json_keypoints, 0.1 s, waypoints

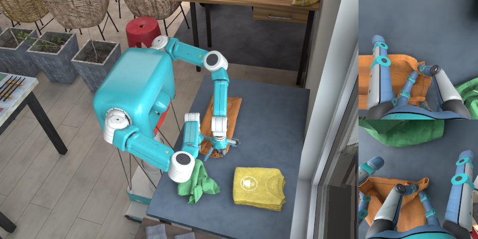R 300 -60 16, 0 1 -100, -71 70 0, 0, tips 0 -7 122, 92 0 112, 0 6 124, -92 0 112. L 422 -57 15, 0 0 -100, 70 -71 0, 1, tips 0 7 123, 84 0 118, 0 -7 123, -86 0 117. Base. Camera 700 -1000 1369, -30 60 -74, 94 32 -12
{"right": {"points": [300.0, -61.6, 136.1, 307.6, -67.4, 16.0, 293.3, -53.4, 16.1], "thumb": [0.0, -7.3, 122.1], "index": [92.0, 0.0, 112.3], "middle": [0.0, 5.6, 124.1], "ring": [-92.3, 0.0, 111.8]}, "left": {"points": [422.8, -56.5, 135.4, 429.6, -64.3, 15.4, 415.0, -49.4, 15.4], "thumb": [0.0, 6.8, 122.9], "index": [83.6, 0.0, 118.4], "middle": [0.0, -7.5, 123.4], "ring": [-85.7, 0.0, 117.0]}, "base": [0.0, 0.0, 0.000]}

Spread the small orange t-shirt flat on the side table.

{"right": {"points": [300.3, -63.5, 138.7, 307.8, -69.8, 18.7, 293.4, -55.5, 18.8], "thumb": [0.0, 21.6, 97.2], "index": [81.1, 0.0, 119.8], "middle": [0.0, -35.4, 79.0], "ring": [-83.7, 0.0, 117.9]}, "left": {"points": [423.5, -56.8, 137.0, 430.1, -64.0, 17.0, 416.1, -49.7, 17.1], "thumb": [0.0, -23.5, 96.4], "index": [84.6, 0.0, 117.4], "middle": [0.0, 32.5, 80.7], "ring": [-84.7, 0.0, 117.0]}}
